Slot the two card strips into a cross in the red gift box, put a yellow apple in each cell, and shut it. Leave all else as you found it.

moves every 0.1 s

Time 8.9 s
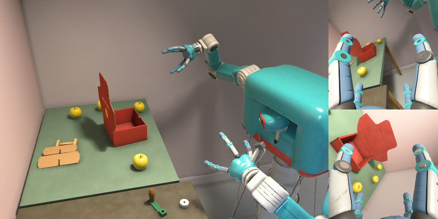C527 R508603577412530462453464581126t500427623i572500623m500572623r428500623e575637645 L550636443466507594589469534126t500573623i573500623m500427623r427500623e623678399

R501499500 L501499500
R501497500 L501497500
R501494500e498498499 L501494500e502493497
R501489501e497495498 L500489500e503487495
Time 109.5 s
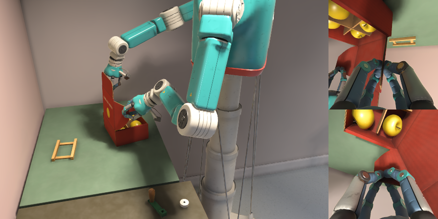C527 R437632566476597507403477493002t500493623i509500623m500508623r491500623e508558598 L461639516424560524527563427003t500507623i508500623m500491623r493500623e524601435

R509499491494526496500 L502500517505476501500e518518548
R508499491494526497500 L500500517505477501500
R508499491493525498500 L499501517504479503500
R509501493492522500500 L500503516503481505500
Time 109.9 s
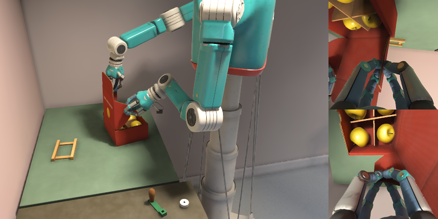C527 R440632563483598507406482527002t500493623i508500622m500508623r491500623e509559595 L461639521419558503546567442003t500507623i508500623m500491624r493500623e531607455

R511505498490515505500e505511532 L504507514501487510500
R514509502489509511500i482501488m501480487r519501488 L509512512498494515500
R518514507488502515500 L513517510495501520500
R519517509488497519500 L514521507492506522500
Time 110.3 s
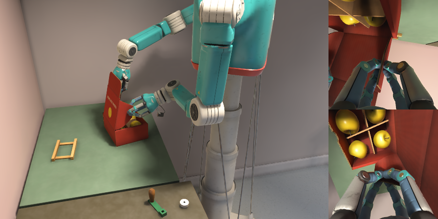C527 R446636563470595493416477548002t500493623i508500622m500508623r491500623e514566613 L465643526409539488539576447003t500507623i509500623m500490624r493500623e534608465

R517517509490493519500 L513520504491510520500
R512515508494490516500 L511518501491512516500t500486492i481501488m500523485r517501489
R507509506498491511500 L508513498493511510500
R504505504500493506500 L506509496495509504500
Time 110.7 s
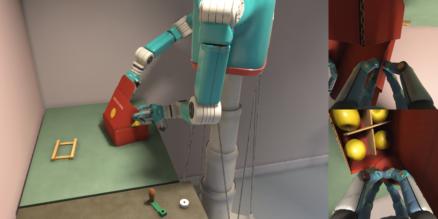C527 R451642566451585479417462542001t500493623i508500622m500508623r491500623e524574627 L469649527401514498512574434004t500507623i510500624m500490625r492500623e533608465

R501502501501495503500 L504505497497506501500t500487492i479501486
R499500500
R499499500500500500500
hold
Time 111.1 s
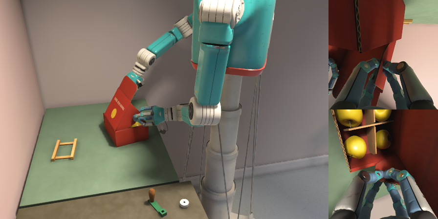C527 R452643567450583477417460538001t500493623i508500622m500508623r491500623e525574629 L469649526401513501509573432004t500507623i510500624m500489625r492500623e532608463

Rt500509495i486501491m501484491r516501491
Rt500503498i494500497m500494497r506500497
Rt500499500i501500500m500501500r499500500 Lm501524484
Rt500498500i502500500m500502500r498500500
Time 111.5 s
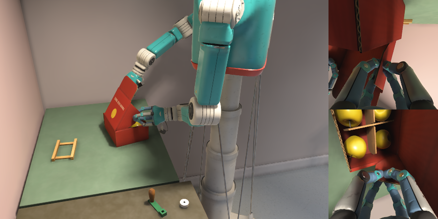C527 R452643567450583477417460538003t500492623i508500622m500508623r491500623e525574629 L469649526401513501509573432004t500507623i510500624m500490625r492500623e532608463

Rt500497500i503500500m500503500r497500500
Rt500496500i504500500m500504500r496500500 Lm501524483
Rt500487500i513500501m500513500r488500500
Rt500489500i516500501 L501502499
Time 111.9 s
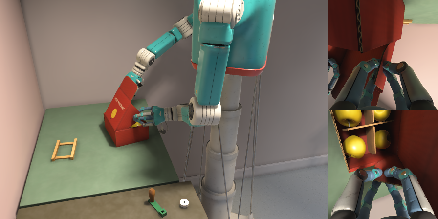C527 R451643567450583477417460539014t500486623i513500622m500513623r486500623e525574628 L469650526401513501509573432004t500507623i510500624m500490624r492500623e532608463

Ri512500501m500509500r492500500 Li478499485m501524483r518499489
R500499500i503500500m500504500r497500500 Li478499485m501524483r517499489
Ri499500500m500501500 Li478499485m501524483r517499489
Lt500488493i478499485m501524483r517499490
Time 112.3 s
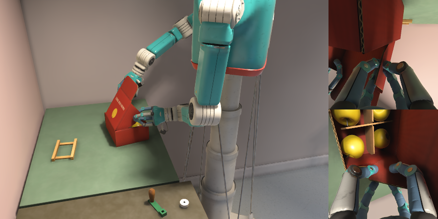C527 R451643567450583478417460539030t500478623i523500623m500522623r478500623e525574628 L469650526401513501509573432004t500507623i510500624m500490624r492500622e532608463

Li478499485m501524483r517499490
R502497501 Li478499485m501525483r517499490
R504495502 Li478499485m502525483r517499490
R509492504 Li478499485m502525483r517499490
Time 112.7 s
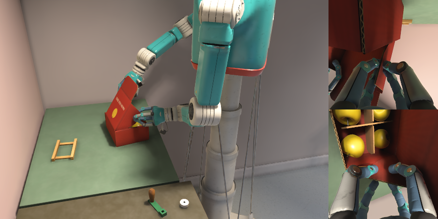C527 R452642567450583478417460539030t500478623i522500623m500522623r478500623e526574629 L469650526401513501509573432003t500507623i510500624m500490624r492500623e532608463

R513490506 Li478499485m502525483r517498490
R512489510502500499500 Li478498485m502525483r517498490
R508489514504500497500t500496500i503500500m500504500r496500500 Li478498485m502525483r517498490
R496491521509500493500t500488500i512500500m500512500r488500500 Li478498485m502525483r517498490
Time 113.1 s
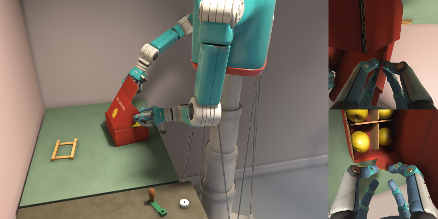C527 R457638571451585480416461538031t500478623i523500623m500522623r478500623e527572635 L470650526401513501509573432003t500507623i510500624m500490624r492500623e532608463

R485492528514501490500t500480500i520500500m500520500r480500500 Lt501488493i478498485m502525483r517498491
R476485526512501488500t500475500i527500498m500526500r474500500e473471488 Lt501488493i478498484m502525482r517498490
R475476512507500487500i521500500 Lt501488493i478498484m502525482r517498490
R476464498500501487500i512500500 Lt501488493i478498484m502525482r517498490
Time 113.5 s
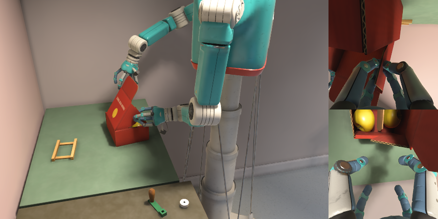C527 R448633581466594494410469532079t500453623i549500623m500546624r454500624e518561631 L470650526401513501509573432003t500507623i509500624m500490624r492500623e532608463

R479456487494501488500i502500500 Lt501488493i478498485m502525482r517498490
R483454480492501489500 Lt501488493i478498485m502525482r516498490
R487457476493501490500 Lt501488493i478498484m502525482r516498490
R496469468496501494500 Lt501489493i478498484m502525482r516498490
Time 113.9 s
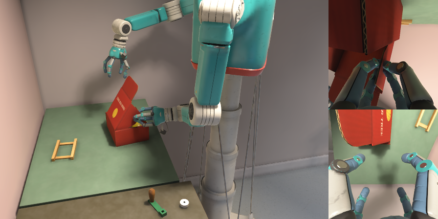C527 R441615574482597486407488535088t500449623i551500623m500551623r449500623e509551622 L470650526401513501509573432003t500507623i509500624m500490624r492500623e532608463

R506482461 Lt501489493i478498485m502525482r516498491
R514492454501500500500e493495479 Lt501489493i478498485m502525482r516498491
R519498451503500502500 Lt501489494i478498485m502525482r516497491
R521501451504499503500 Lt501489494i478498485m502525482r516497491
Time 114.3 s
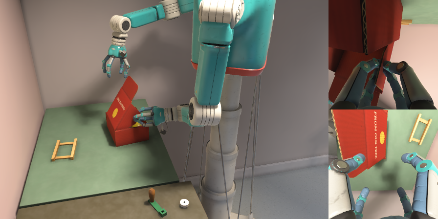C527 R446610555483598487407489535088t500449623i551500623m500551623r449500623e506549612 L470650526401513501509573432003t500507623i509500624m500490624r492500623e532608463

R520502455503499503500 Lt501489494i478498485m502525482r516497491
R515501466502500503500 Lt501489494i477498485m502525482r516497491
R509500478 Lt501489494i477497485m502525482r516497491
R505499490501500501500 Lt501489494i477497485m502525482r516497492
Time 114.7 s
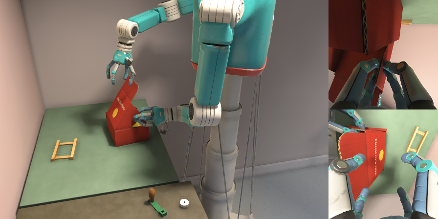C527 R452611541480597490407484534088t500449623i551500623m500551623r449500623e505550604 L470650526401513501509573432003t500507623i509500624m500490624r492500623e532608463

Lt501489494i477497484m502525482r516497491
Lt501489494i477497484m502525482r516497491
R500499500 Lt501489494i477497484m502525482r515497491
Lt501489494i477497484m502525482r515497491
R502501500500501500500 Lt501489494i477497484m502526482r515497492
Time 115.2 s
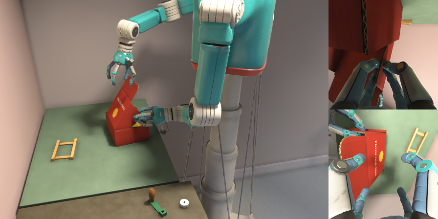C527 R453611539479597490408483534088t500449623i551500623m500551623r449500623e505550603 L470650526401513501509573432003t500507623i509500624m500490624r492500623e532608463

R505504501500502500500 Lt501489494i477497484m502526482r515497492
R510509503500504499500 Lt501489494i477497484m502526482r515497492
R514513504500505500500 Lt501489494i477497484m502526482r515497492
R517516505500503500500 Lt501489494i477497484m502526482r515497492
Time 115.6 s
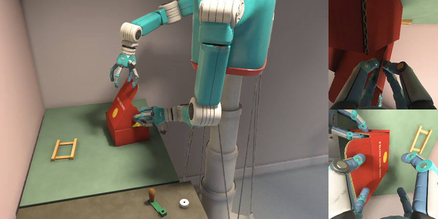C527 R456614540479597491409484538088t500449623i551500623m500551623r449500623e506553605 L470650526401513501509573432003t500507623i509500624m500490624r492500623e532608463

R517518506500501500500 Lt501489494i477497484m502526482r515497492
R515521506 Lt501489494i477497484m502526482r515497492
R511524505e505511505 Lt501489494i477497484m502526481r515497492
R507525503t500498500 Lt501490494i477497484m502526481r515497492
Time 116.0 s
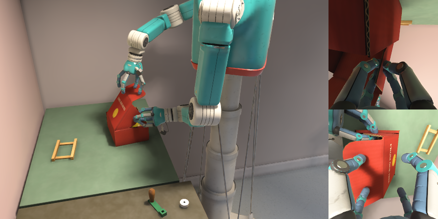C527 R463623542479597491410484540087t500450623i551500623m500551623r450500623e509558609 L470651526401513501509573432003t500507623i509500624m500490624r492500623e532608463

R503524502 Li477497483m502526481r514497492
R501519501 Li477497483m502526481r514497492
R500512500r497500500 Lt501490494i477497483m502526481r514497492
R500506500t500501500 Lt501490494i477497483m502526481r514497492
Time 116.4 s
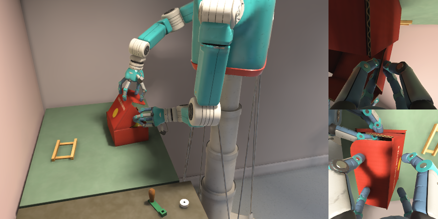C527 R463631543479597492410484540089t500449623i551500623m500551623r451500623e510561607 L469650526401513502509573432003t500507623i509500624m500490624r492500623e532608463

R500503500r497500500 Lt501490494i477497483m502526481r514497492
Rr497500501 Lt501490494i477497483m502526481r514497492
Lt501490494i477497483m502526481r514496492
Lt501492495i481498487m502521485r511497494
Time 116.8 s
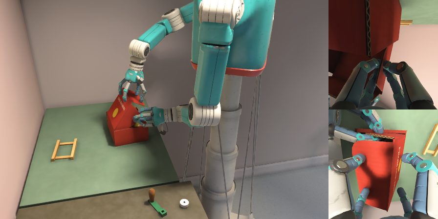C527 R463632543479597492410484540088t500449623i551500623m500551623r449500623e510561607 L469650526401513502509573432003t500507623i509500624m500490624r492500623e532608463

Lt500497498i492499496m501509495r504499498
Lt500501500i501500500m500499500r499500500
Lt500502500i502500500m500498500r498500500
L501499500t500503500i503500500m500497500r497500500
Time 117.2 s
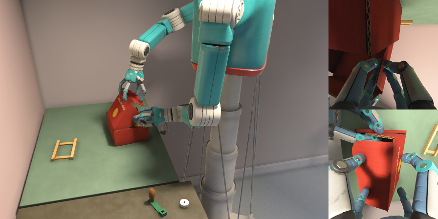C527 R463632543479597492410484540088t500449623i551500623m500551623r448500623e510561607 L469650526401513502508573432007t500509623i511500624m500489624r491500623e532608463

Lt500504500i504500500m500496500r496500500
Rr501500500 Lt500512500i510500499m500490499r488500500
Lt500513500r491500501
Lt500508500i506500499m500494499
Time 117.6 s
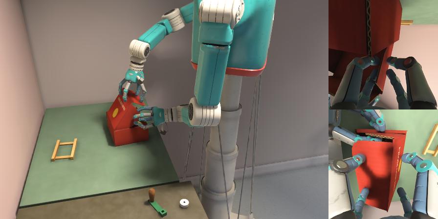C527 R463632543479597492410484540088t500450623i551500623m500551623r448500623e510562607 L470650526401513503508573432023t500518623i518500623m500482623r483500623e532608463

Lt500502500i502500500m500498500
Lm500499500r499500500
hold
Rr502500500 Lt500499500
L503499501
L506500502
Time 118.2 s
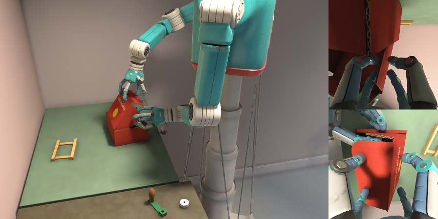C527 R463632543479598492410484540088t500450623i551500623m500551623r448500623e510562607 L470650526401513503508573432026t500520623i520500623m500480623r480500623e532608463

L512502504
Rr503500501 L516503505
L517503502500502497500
L516503496499504492500
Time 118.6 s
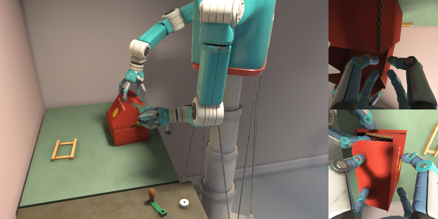C527 R463632543479597492410484540088t500450623i551500623m500551623r449500623e510562607 L476652528401515504509573432027t500520623i520500623m500480623r480500623e535608463

L513503487499507485500e505497466
L509502479499510480500e501494451
Rr503500500 L503500475499512477500e497490446
L497499475499512477500m500501500e490487450
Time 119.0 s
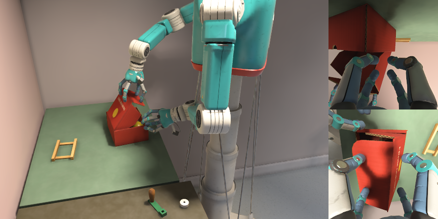C527 R463632543479597492410484540088t500450623i551500623m500551623r449500623e510562607 L480654520411542516519567429027t500520623i520500623m500480623r480500623e537606445

L484498481500511480500e477486461
L468497487500509483500e463486473
L454496491500507485500e453485483
L447496493500506487500e447482490
